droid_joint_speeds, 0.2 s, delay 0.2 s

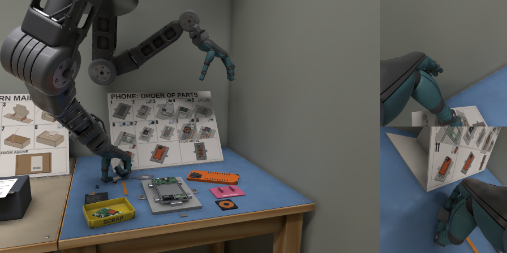R joints -30 -1 -65 72 -73 -42 73, 28 150 -3, 2 1 -100, 86 51 2, 18, tips 17 24 107, 17 70 108, 6 43 74, -10 41 66. L joints -11 19 -8 139 6 -89 20, 402 220 328, 0 0 -100, -100 0 0, 96, tips 15 12 123, 21 -106 124, 4 -106 125, -13 -107 122. Torso joints 589. Base. Camera -23 -805 368, 30 93 -20, 95 -30 1

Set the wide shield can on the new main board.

[0.00, 0.00, 0.00, 0.00, 0.00, 0.00, 0.00, 0.89, 0.000, 0.000, 0.000, -0.004, -0.005, 0.000, 0.000, 0.000, 0.000, 0.000, 0.000, 0.000, 0.00, 0.00, 0.00, 0.00, 0.00, 0.00, 0.00, 0.00, 0.000, 0.000, 0.000, 0.000, 0.000, 0.000, 0.000, 0.000, 0.000, 0.000, 0.000, 0.000, 0.000, 0.000, 0.000, 0.00]
